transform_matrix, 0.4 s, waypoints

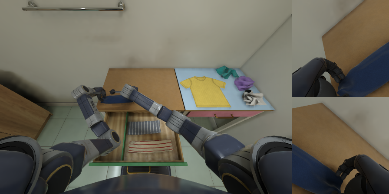R 553 115 824, 0 0 -100, 100 0 0, 33, tips 15 23 124, 24 71 125, 6 71 126, -10 40 66, -21 39 60. L 544 337 823, 0 -1 -100, -100 0 0, 33, tips 15 -23 124, 23 -71 126, 7 -71 125, -10 -40 66, -21 -39 59. Base. Head 0 54. Camera 107 1 1447, 58 0 -82, 0 -100 0
right matrix: -0.004 1.000 0.001 0.553 1.000 0.004 -0.002 0.115 -0.002 0.001 -1.000 0.824; gripper: 0.033; thumb: 0.015 0.023 0.124; index: 0.024 0.071 0.125; middle: 0.006 0.071 0.126; ring: -0.010 0.040 0.066; little: -0.021 0.039 0.060
left matrix: 0.002 -1.000 -0.004 0.544 -1.000 -0.002 -0.006 0.337 0.006 0.004 -1.000 0.823; gripper: 0.033; thumb: 0.015 -0.023 0.124; index: 0.023 -0.071 0.126; middle: 0.007 -0.071 0.125; ring: -0.010 -0.040 0.066; little: -0.021 -0.039 0.059
base: 0.000 0.000 0.000
head: 0.002 0.951

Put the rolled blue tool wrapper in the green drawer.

right matrix: -0.004 1.000 0.002 0.553 1.000 0.004 -0.002 0.114 -0.002 0.002 -1.000 0.798; index: 0.024 0.070 0.125
left matrix: 0.002 -1.000 -0.003 0.544 -1.000 -0.002 -0.006 0.337 0.006 0.003 -1.000 0.796; middle: 0.007 -0.070 0.125
head: -0.001 0.951
